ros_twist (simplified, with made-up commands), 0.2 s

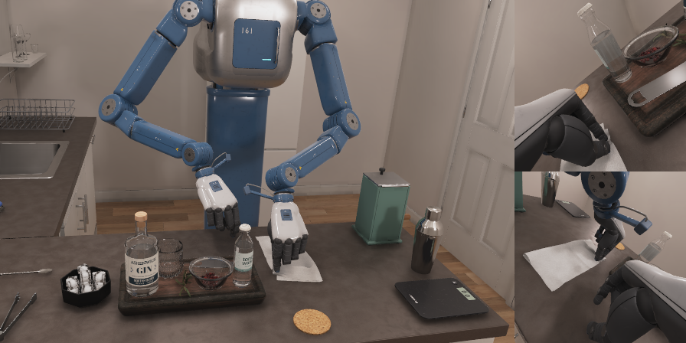R 568 -158 52, -3 12 -99, 94 35 1, 18, tips 21 38 177, 30 94 178, 1 62 105, -15 57 94, -30 56 85. L 759 -28 22, 1 0 -100, -100 6 -1, 0, tips 21 -55 177, 23 -75 179, 9 -61 100, -14 -57 89, -30 -57 80. Camera 1937 -421 797, -91 24 -35, 23 97 7

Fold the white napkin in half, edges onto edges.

right_twist: {linear: {x: 0.000, y: 0.000, z: 0.000}, angular: {x: 0.00, y: 0.00, z: 0.00}}
right_gripper: {position: 0.018}
right_thumb: {thumb_x: 0.000, thumb_y: 0.000, thumb_z: 0.000}
right_index: {index_x: 0.000, index_y: 0.000, index_z: 0.000}
right_middle: {middle_x: 0.000, middle_y: 0.000, middle_z: 0.000}
right_ring: {ring_x: 0.000, ring_y: 0.000, ring_z: 0.000}
right_little: {little_x: 0.000, little_y: 0.000, little_z: 0.000}
left_twist: {linear: {x: 0.004, y: -0.002, z: 0.027}, angular: {x: 0.00, y: 0.00, z: 0.00}}
left_gripper: {position: 0.000}
left_thumb: {thumb_x: 0.000, thumb_y: 0.000, thumb_z: 0.000}
left_index: {index_x: 0.000, index_y: 0.000, index_z: 0.000}
left_middle: {middle_x: 0.000, middle_y: 0.003, middle_z: -0.006}
left_ring: {ring_x: 0.000, ring_y: -0.005, ring_z: -0.011}
left_little: {little_x: 0.002, little_y: -0.003, little_z: -0.007}
